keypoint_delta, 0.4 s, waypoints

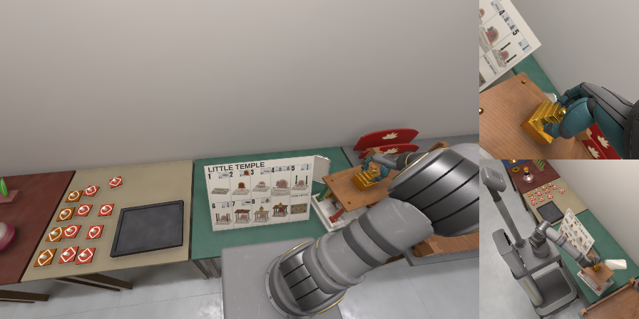R 443 540 374, 0 100 1, -33 -1 94, 31, tips 13 15 104, 17 59 105, 3 59 105. Base. Camera 789, 0 78 63, 100 0 0

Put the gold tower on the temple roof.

R500504500502501496499501505t500499500i500501500m500501500 B500500500
